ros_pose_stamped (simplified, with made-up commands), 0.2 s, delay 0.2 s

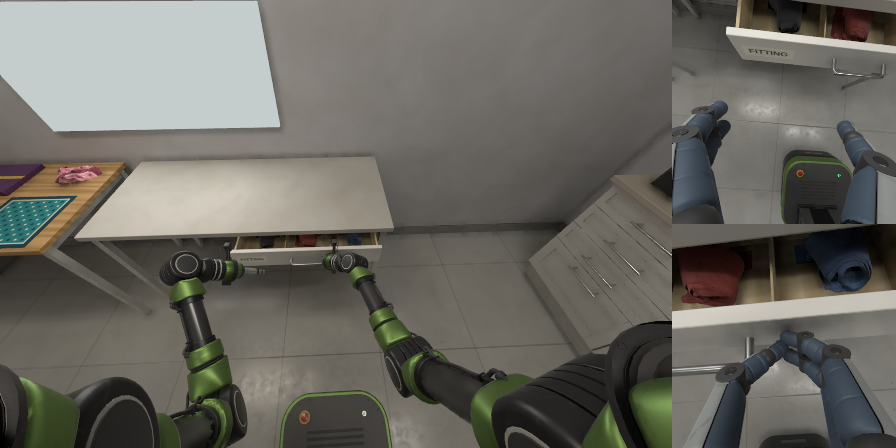R 673 -18 739, 63 -1 -78, -1 -100 0, 0, tips 0 -4 145, 12 4 146, -12 5 146. L 526 299 893, 44 -1 -90, -1 -100 0, 120, tips 0 69 145, 12 -68 146, -12 -68 147. Base. Head -3 49. Camera 111 -3 1606, 66 -3 -75, -5 -100 0
right_pose: {position: {x: 0.6726, y: -0.0180, z: 0.7390}, orientation: {x: 0.942, y: -0.003, z: 0.335, w: 0.001}}
right_gripper: {position: 0.0000}
right_thumb: {thumb_x: 0.0000, thumb_y: -0.0036, thumb_z: 0.1445}
right_index: {index_x: 0.0115, index_y: 0.0044, index_z: 0.1464}
right_middle: {middle_x: -0.0115, middle_y: 0.0052, middle_z: 0.1463}
left_pose: {position: {x: 0.5260, y: 0.2991, z: 0.8926}, orientation: {x: 0.975, y: -0.003, z: 0.224, w: 0.002}}
left_gripper: {position: 0.1202}
left_thumb: {thumb_x: 0.0000, thumb_y: 0.0692, thumb_z: 0.1452}
left_index: {index_x: 0.0115, index_y: -0.0683, index_z: 0.1464}
left_middle: {middle_x: -0.0115, middle_y: -0.0679, middle_z: 0.1468}
base: {forward: 0.0000, left: 0.0000, turn_left: 0.000}
head: {pan: -0.049, tilt: 0.849}

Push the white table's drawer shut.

right_pose: {position: {x: 0.7202, y: -0.0179, z: 0.7396}, orientation: {x: 0.928, y: -0.003, z: 0.373, w: 0.003}}
right_thumb: {thumb_x: 0.0000, thumb_y: -0.0019, thumb_z: 0.1439}
right_index: {index_x: 0.0115, index_y: 0.0030, index_z: 0.1461}
right_middle: {middle_x: -0.0115, middle_y: 0.0048, middle_z: 0.1455}
left_pose: {position: {x: 0.5261, y: 0.2991, z: 0.8925}, orientation: {x: 0.975, y: -0.003, z: 0.223, w: 0.002}}
left_gripper: {position: 0.1210}
left_thumb: {thumb_x: 0.0000, thumb_y: 0.0695, thumb_z: 0.1452}
left_index: {index_x: 0.0115, index_y: -0.0683, index_z: 0.1461}
left_middle: {middle_x: -0.0115, middle_y: -0.0685, middle_z: 0.1472}
head: {pan: -0.051, tilt: 0.851}
